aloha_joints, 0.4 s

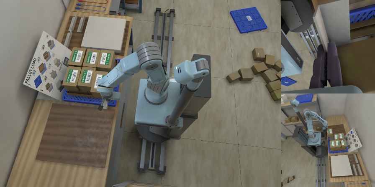R joints -65 10 -45 138 2 36 92, 356 128 244, 8 1 -100, 100 0 8, 2. Torso joints 591. Base. Camera 109 551 1391, 4 -39 -92, -99 -12 0
[-1.138, 0.178, -0.785, 2.404, 0.040, 0.625, 1.610, 0.03, 0.591, 0.000, 0.000, 0.000]

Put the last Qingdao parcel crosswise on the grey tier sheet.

[-1.145, 0.178, -0.789, 2.404, 0.031, 0.624, 1.620, 0.00, 0.591, 0.000, -0.009, 0.000]
